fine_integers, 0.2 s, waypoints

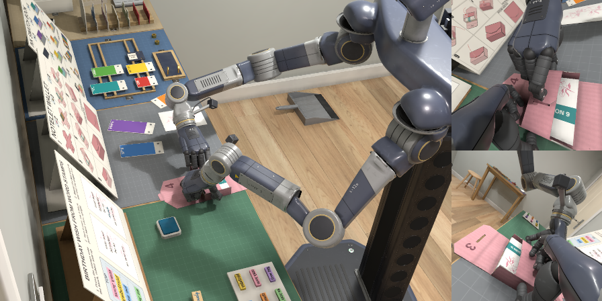R 528 -83 827, -9 35 -93, -22 91 36, 34, tips 15 13 109, 15 81 110, 6 43 75, -10 40 66, -21 39 60. L 538 -4 804, -23 -7 -97, -83 53 16, 32, tips 16 -14 108, 16 -79 109, 6 -43 75, -10 -40 66, -21 -39 60. Base. Camera 744 1200 2055, -16 -73 -66, -98 17 5
52835,-8253,82684,3702,-30190,-5603,3364,1521,1343,10943,1524,8068,11045,608,4346,7451,-978,4049,6607,-2141,3940,5977,53766,-382,80408,14170,-25342,-823,3204,1568,-1434,10805,1555,-7927,10880,613,-4349,7469,-1000,-4011,6635,-2093,-3870,5959,0,0,0

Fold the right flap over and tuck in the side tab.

52884,-8118,82478,3739,-30395,-4959,3306,1625,1350,10935,1501,7991,11049,636,4333,7429,-978,4049,6615,-2124,3942,5985,53582,-353,79789,14143,-25256,-1034,3358,1600,-1525,10810,1448,-8374,11176,613,-4342,7469,-1006,-4052,6642,-2104,-3941,5897,-14,7,0
